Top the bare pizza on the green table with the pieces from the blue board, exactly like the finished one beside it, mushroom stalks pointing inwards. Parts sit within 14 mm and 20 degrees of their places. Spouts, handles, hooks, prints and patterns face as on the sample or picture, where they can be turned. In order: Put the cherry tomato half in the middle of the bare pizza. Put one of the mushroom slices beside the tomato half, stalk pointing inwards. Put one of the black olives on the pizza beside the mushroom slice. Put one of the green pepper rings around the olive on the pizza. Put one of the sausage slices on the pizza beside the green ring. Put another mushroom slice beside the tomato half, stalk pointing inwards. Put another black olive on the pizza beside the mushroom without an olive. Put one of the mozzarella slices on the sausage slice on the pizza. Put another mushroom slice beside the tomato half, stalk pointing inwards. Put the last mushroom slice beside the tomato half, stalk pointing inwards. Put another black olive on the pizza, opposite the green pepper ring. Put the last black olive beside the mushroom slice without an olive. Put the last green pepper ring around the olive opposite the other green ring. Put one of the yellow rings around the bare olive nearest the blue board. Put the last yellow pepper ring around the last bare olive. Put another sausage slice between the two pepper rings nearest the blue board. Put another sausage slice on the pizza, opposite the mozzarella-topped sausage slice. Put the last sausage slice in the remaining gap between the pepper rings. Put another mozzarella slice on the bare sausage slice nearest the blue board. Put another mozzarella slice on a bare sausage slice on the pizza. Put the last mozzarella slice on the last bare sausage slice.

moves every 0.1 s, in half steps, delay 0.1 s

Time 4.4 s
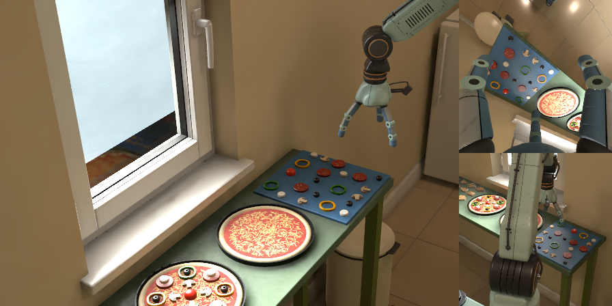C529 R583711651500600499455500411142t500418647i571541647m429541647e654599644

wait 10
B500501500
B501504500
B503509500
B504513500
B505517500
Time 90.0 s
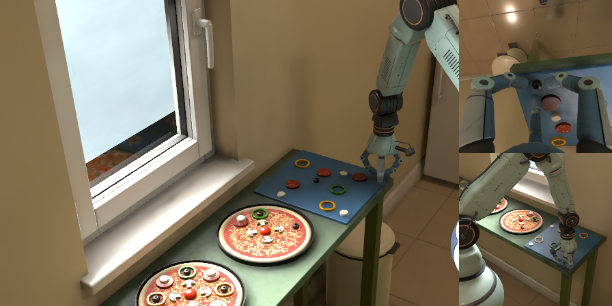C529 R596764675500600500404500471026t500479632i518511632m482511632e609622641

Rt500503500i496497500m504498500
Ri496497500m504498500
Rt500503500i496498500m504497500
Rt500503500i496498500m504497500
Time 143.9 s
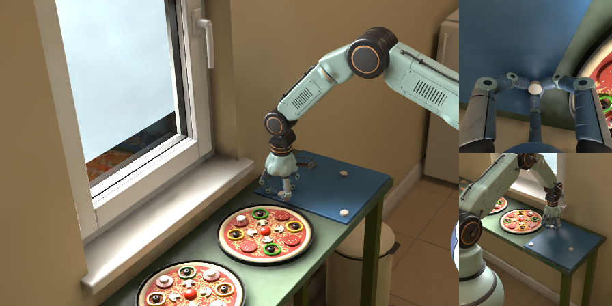C529 R521766658500600500427500432021t500482633i516509633m483509633e575644625

R500502500t500502498i493496496m507496496
Rm506497497
R500498500i495498497
R500488500
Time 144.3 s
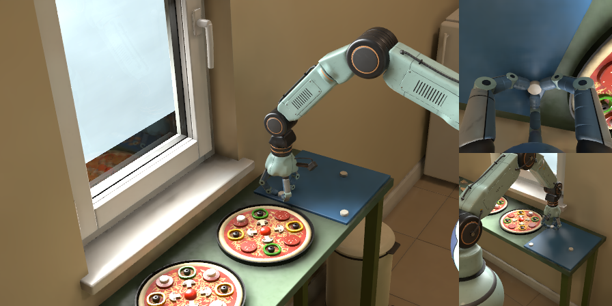C529 R521767658500600500427500432019t500481632i515508632m484508632e575644625

R499474496
R501466482
R499462462
R495466430
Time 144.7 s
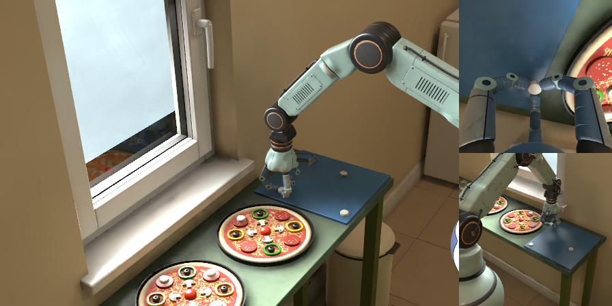C529 R521761655500600500427500432019t500481632i515508632m484508632e576640623

R492474404
R494488401
R494502414
R496514438
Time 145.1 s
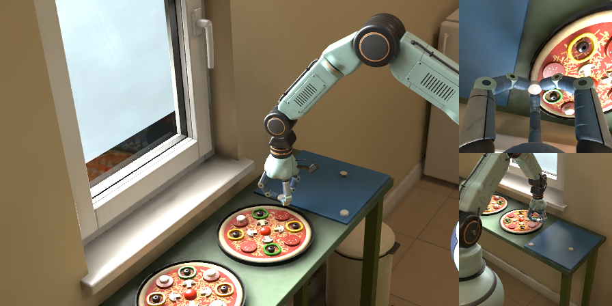C529 R520757636500600501427500432019t500481632i515508632m484508632e576632613

R497520464
R499524484
R499526494
R500520500
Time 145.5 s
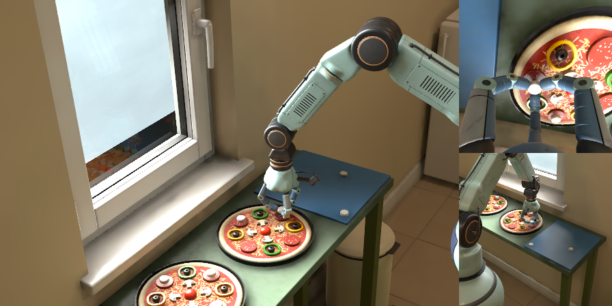C529 R520761629500600500427500432019t500481632i515508632m484508632e573632609

R500512502
R500504502
R500502500
hold
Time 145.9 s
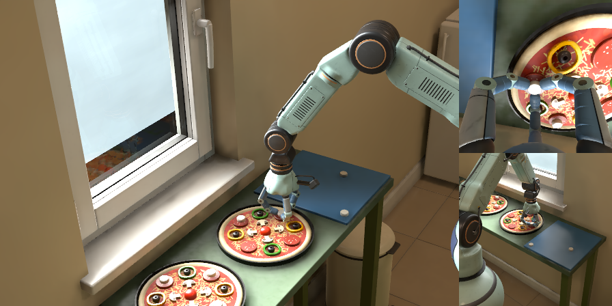C529 R520763629500600500427500432019t500481632i515508632m484508632e572634610

hold
R500496500t500502499i496499498m503498498
R500490500t500501500i499500500m501499500
R500476500t500499500i501500500m499501500
R502462502t500497500i503501500m498502500
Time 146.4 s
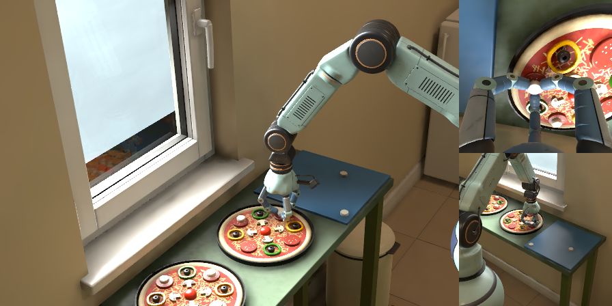C529 R520762629500600500427500432020t500481632i515508633m484508633e573634610

R507464507t500494500i504502499m496503499
R515472517t500491500i509506500m493505500
R534482538t500495500i507505500m494504500
R552490557i504503500
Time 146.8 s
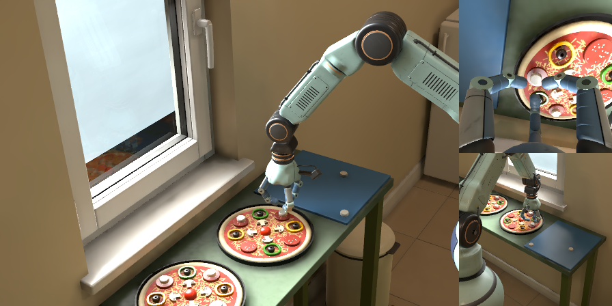C529 R521755631500600500427500432030t500475633i519510632m480511632e576629610

R568506571m499501500
R574516580
R577512583
R577504583
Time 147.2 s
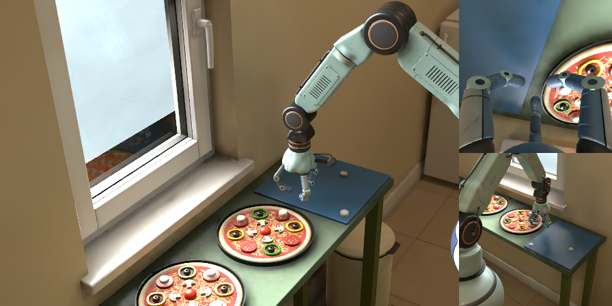C529 R535756645500600500427500432038t500473633i523513632m476513633e582626618

R579500583
R579500585
R579500583
R576502581
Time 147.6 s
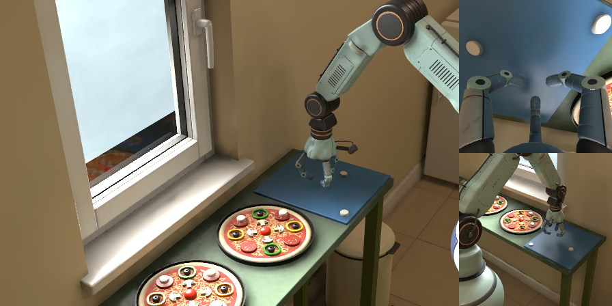C529 R551756664500600500427499432038t500473633i523513632m477514633e590625628

R569510575
R556518561
R538520542
R523518524
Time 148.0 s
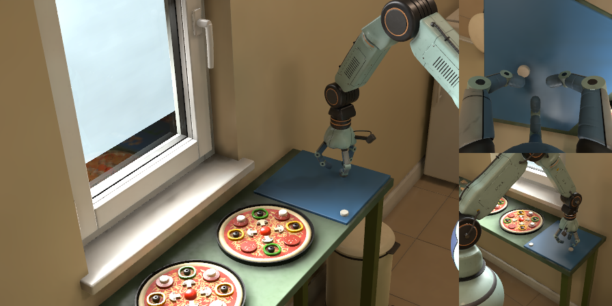C529 R566758679500600499427499432038t500473633i523513632m477514633e598627637

R510512510
hold
hold
hold
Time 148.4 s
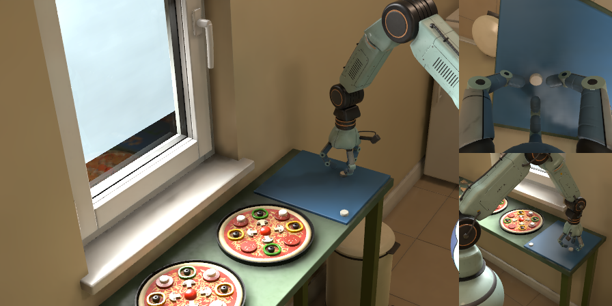C529 R569761683500600500427500432038t500473633i523513632m477514633e598629640

hold
R502516500t500505500i496498500m504498500
R504532499
R504530499t500505500i496498500m504497500
R500516502t500503500i496498500m504497500
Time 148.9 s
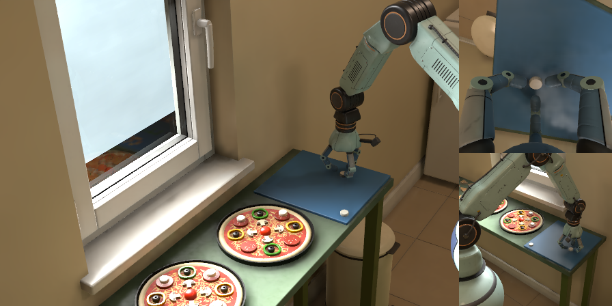C529 R570764683500600500427500432032t500477633i521512632m479512633e598631641

R500506500t500503500i496498500m504497500
Rt500503500i496498500m505498500
Rt500503500i496498500m505498500
Rt500504500i500499500m501500500
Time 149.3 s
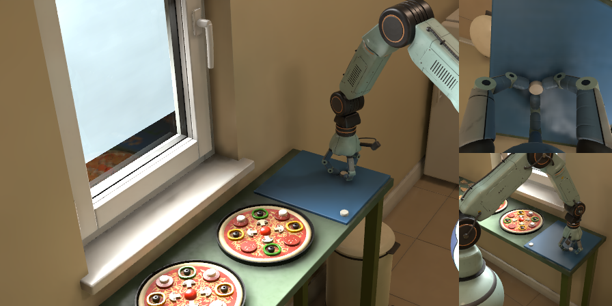C529 R570766683500600500427500432023t500480633i517510633m483509633e597632641

Rt500504500i501500500
R500502500t500500499i497499498m503498498
Rt500501498i493497496m507496496
hold
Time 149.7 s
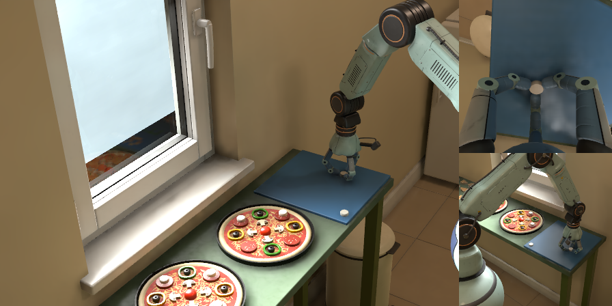C529 R570766683500600500427500432021t500483633i517510633m484509633e597632641

R500498500i495497497m505497497
R500488500i495498498
R500474498m505499498
R491464483
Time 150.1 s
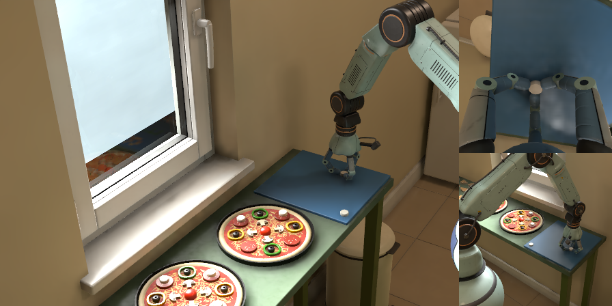C529 R570766683500600500427500432019t500482632i516509632m485508632e597631641

R479462463
R463468434
R451476412m505498497
R443486401
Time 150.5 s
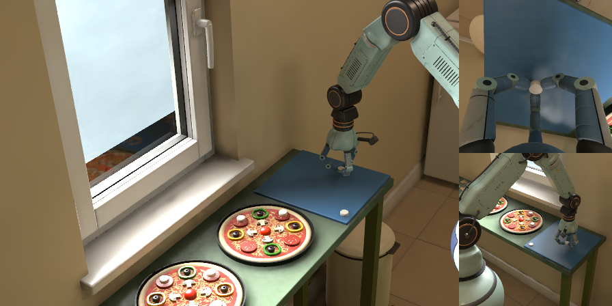C529 R565758675500600500427500432019t500482632i516509632m485508633e597625634

R442494397
R442500399
R443500401
R444502399
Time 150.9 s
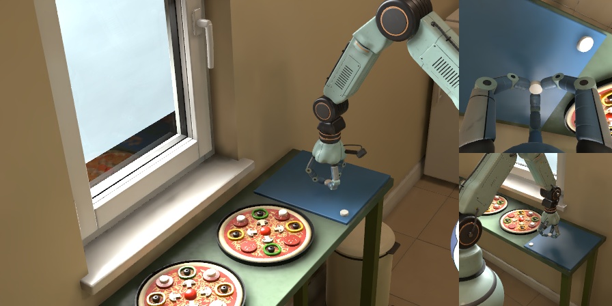C529 R553756653500600501427501432019t500482632i516509632m485508633e590621622

R444500399
R442500399
R443500401
R442500399
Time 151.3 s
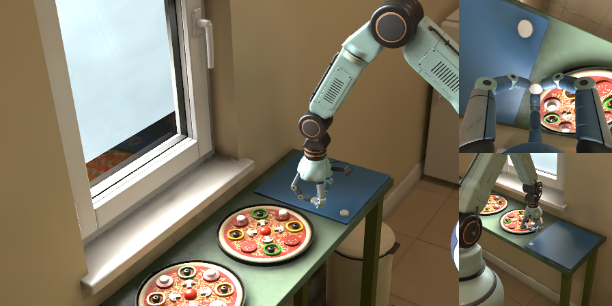C529 R541756631501600501427501432019t500482632i516509632m485508633e584620611

R445500401
R448504406
R454506419
R469512443
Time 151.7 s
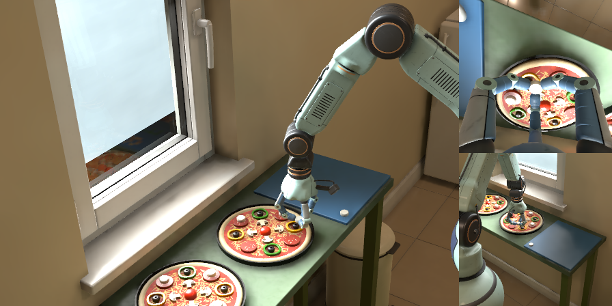C529 R529756610501600501427501432019t500482632i516509632m485508633e577622599

R482520467
R491524485
R497526496
R500520500
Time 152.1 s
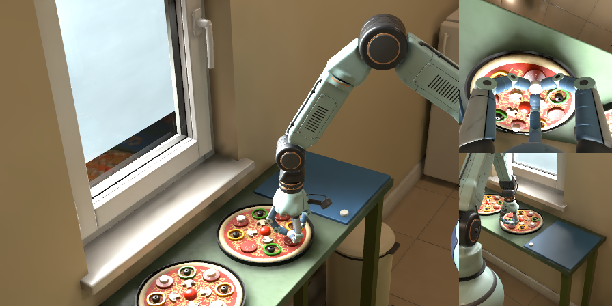C529 R524760601501600500427501432019t500482632i516509632m485508633e573626595

R500512502
R500506502
hold
hold
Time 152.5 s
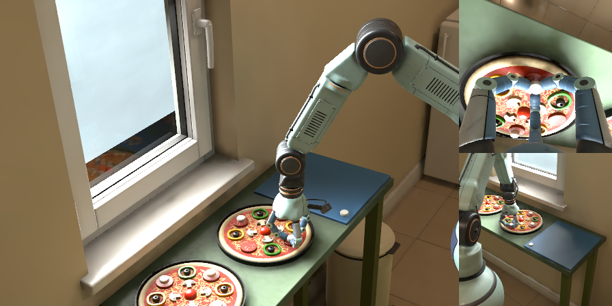C529 R524763601500600500427500432019t500482632i516509632m485508632e572628595

R500496500t500501500i497499499m502499499
R500490500t500500501i499500500m501500500
R500476500t500498500i502501500m498501500
R502464500t500496500i504502500m497502500
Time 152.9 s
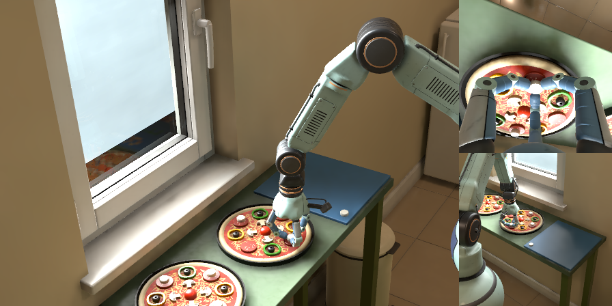C529 R524762601500600500427500432020t500482633i516509633m485508633e572627595

R509462506t500490501i507504499m492505499
R519472517t500493500
R541482533i504503500
R562492547m498502500
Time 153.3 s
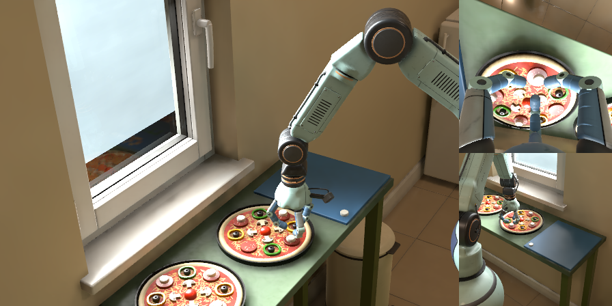C529 R526755603500600500427500432034t500474633i522512632m479512632e577622596

R579504561
R588514569
R595514574
R593506572
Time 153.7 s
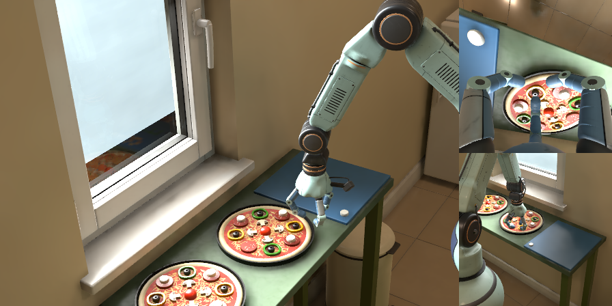C529 R540755613500600500427500432037t500473632i523513632m477514632e583617603

R581510562
R569518552
R545520536
R526518521
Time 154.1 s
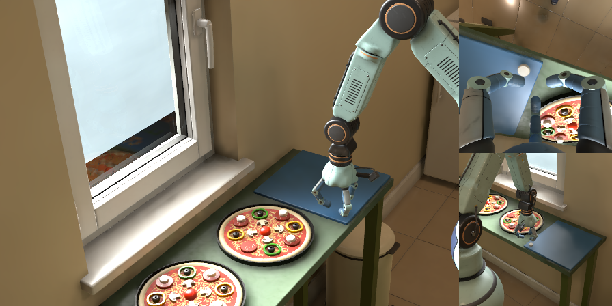C529 R560758629500600500427500432038t500473632i523513632m477514632e589615612

R512512510
hold
hold
hold
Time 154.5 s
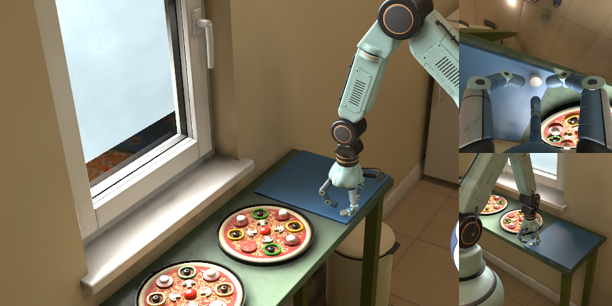C529 R563761632500600500427500432038t500473632i523513632m477514632e590617615

R500518500t500506500i496498500m504498500
R500532502
R500528502i496497500m504498500
R500516502t500503500i496497500m504497500
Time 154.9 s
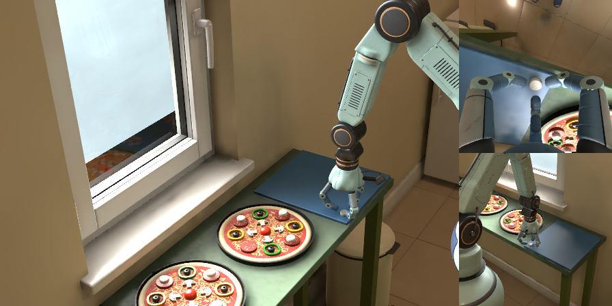C529 R564764632500600500427500432031t500477633i521512633m479512632e588619616

R500508500t500502500i496497500m504497500
Rt500503500i496498500
Rt500503500i495498500m504498500
Rt500504500i500501500m500501500
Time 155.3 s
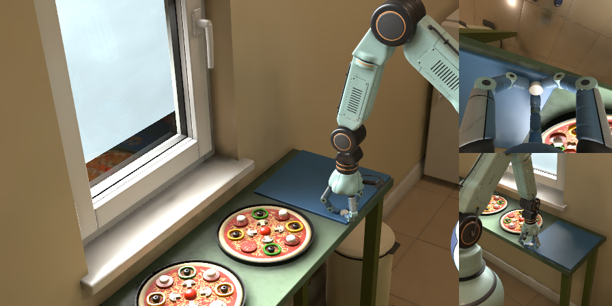C529 R564767632500600500427500432023t500481633i517509633m483510632e586621617

Rt500499499i499500499m501500499
Rt500501498i496498497m504498497
Rt500501498i494496497m505496497
Rm505497498
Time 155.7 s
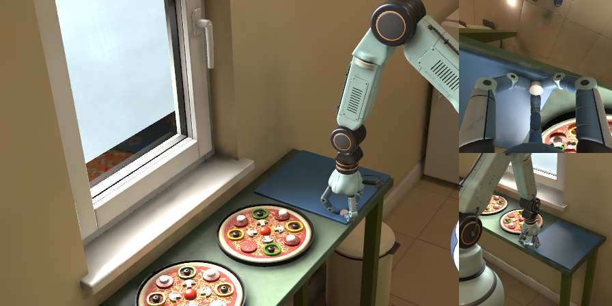C529 R564767632500600500427500432021t500482632i516509632m483510632e586621617

R500498500t500502499i496498498
R500486500m504499498
R498474498
R484466491
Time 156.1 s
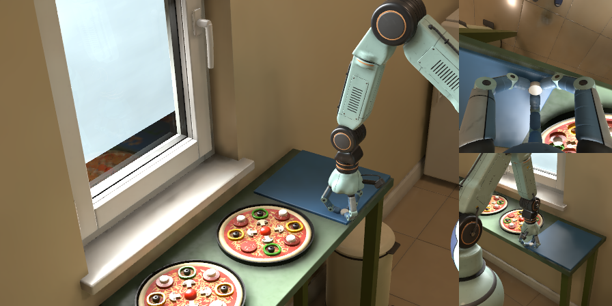C529 R563765632500600500427500432019t500482632i515508632m484508632e587620617

R464462482
R437466467
R414474455
R405488449
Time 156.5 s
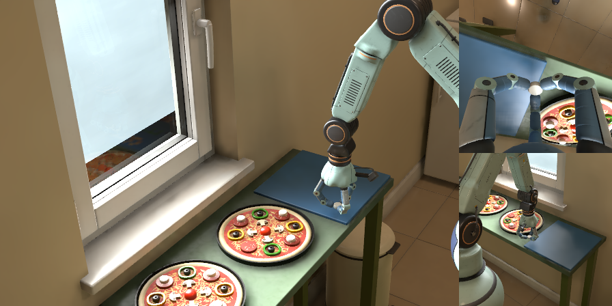C529 R556758628500600500427500432019t500482632i515508632m484509632e588616611

R403498449
R403500449
R403500449
R405500449
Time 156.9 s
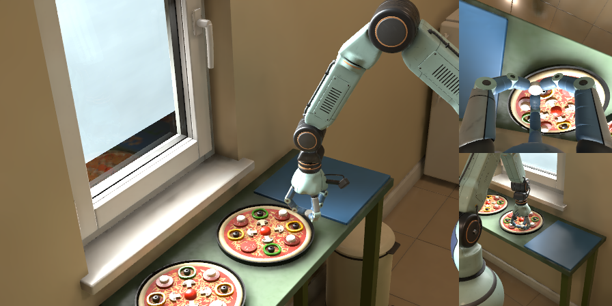C529 R535756617501600500427501432019t500482632i515508632m484509632e580621603

R403500451
R403500449
R403500449
R412502453
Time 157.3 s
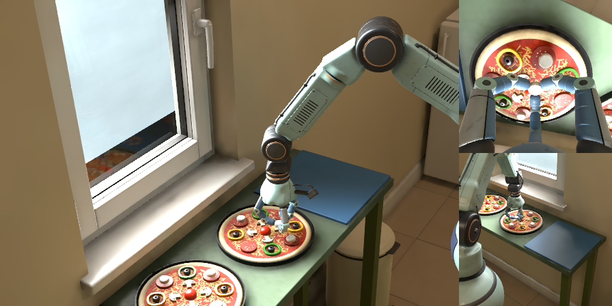C529 R514756606501600500427501432019t500482632i515508632m484509632e571629597

R424506461498502502500
R446514472
R468520484500500502500
R486524492
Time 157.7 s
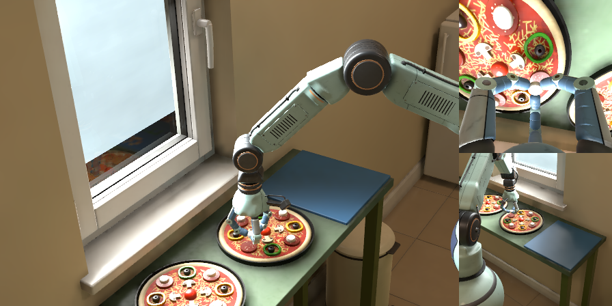C529 R498758597501600500426500432019t500482632i515508632m484509632e564640592

R496524499
R500520500
R500514502
hold
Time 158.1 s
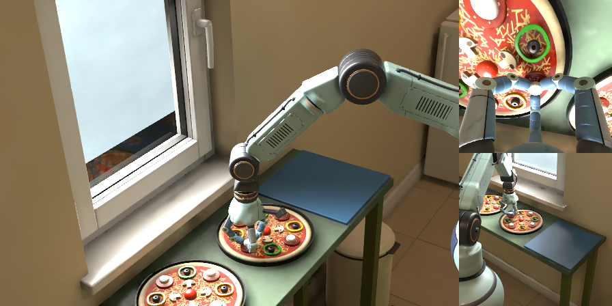C529 R496763596500600500427500432019t500482632i515508632m484509632e562644591

hold
hold
R500496500t500501499i498499499m502499499
R500492500t500500501i499500500m501500500
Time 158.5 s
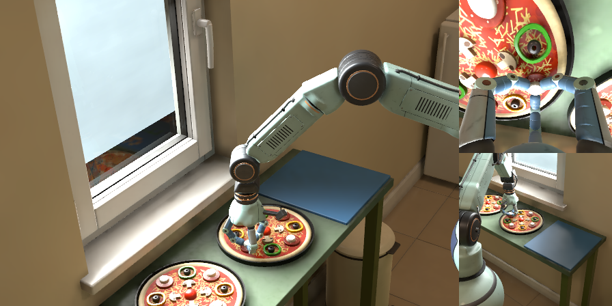C529 R496763596500600500427500432019t500482632i515508632m484509632e562645591

R500480500t500498500i502501500m498501500
R500468500t500496500i503502500m497502500
R500462500
R500466500i503502500
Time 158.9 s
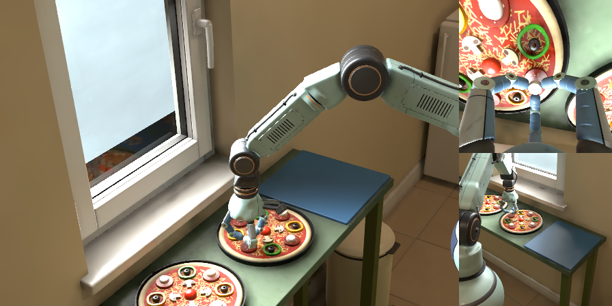C529 R496758596500600500427500432025t500479632i517509632m482510632e563642591

R500478500m499501500
hold
hold
Rt500499501i500501500
R502498502t500494501i505503500m495503501
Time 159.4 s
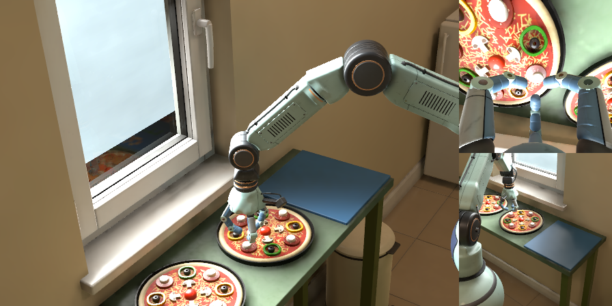C529 R496754596500600500427500432029t500477632i520511633m481511632e565639591

R514482512t500489504i515509510m484509510
R529462527t500481512i525514514m475515514
R556452550t500468513i530517512m470517512
R578454569t500465509i532519505m468519505
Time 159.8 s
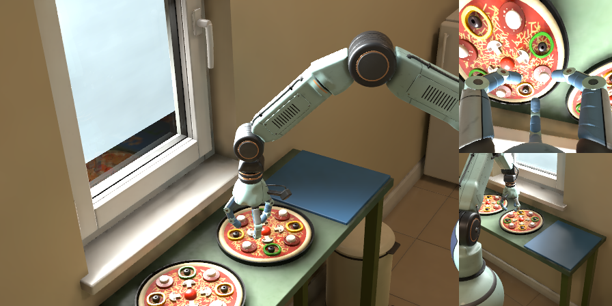C529 R500749600500600500427500432067t500462641i538522644m462522644e568634593

R590454581t500466504i525515502m474515502
R593458584t500477500i519511499m481511499
R596474586t500488500
R597492585t500492498
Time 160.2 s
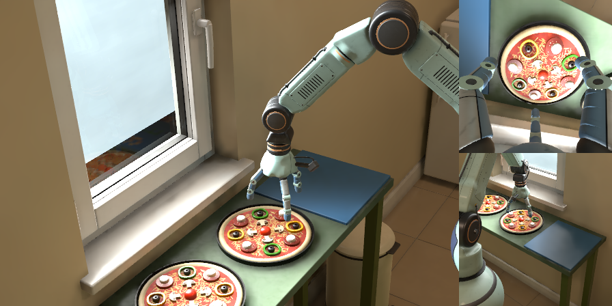C529 R520740618499600500427499432141t500423647i569540647m431540647e580619600

R596500586t500495499
R596500586t500498499
R596500588
R593498584
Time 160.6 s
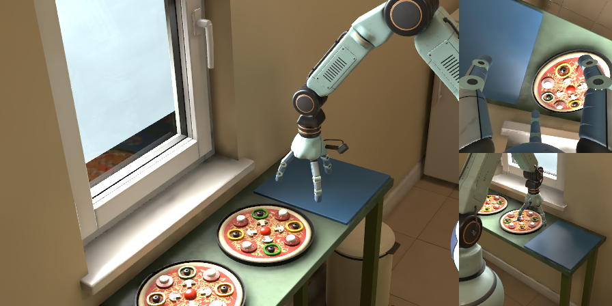C529 R541739636499600500427499432142t500418646i571541646m429541646e591612608

R585488576
R571478562
R551476543
R531482525
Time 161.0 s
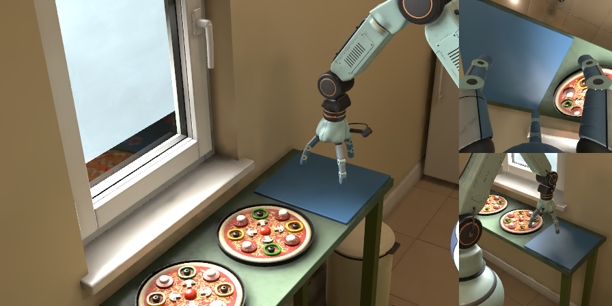C529 R558736652499600500427499432142t500418646i571541646m429541646e600608615

R513490514
R503496506
hold
hold
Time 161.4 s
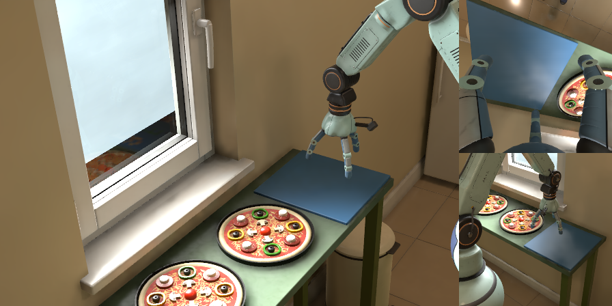C529 R560734654500600500427500432142t500418646i571541646m429541646e603607615

hold
hold
hold
hold
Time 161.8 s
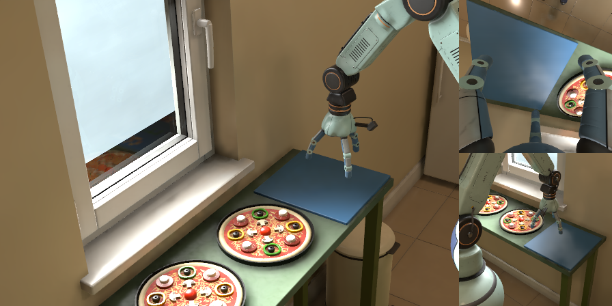C529 R560734654500600500427500432142t500418646i571541646m429541646e603607615

hold
hold
hold
hold
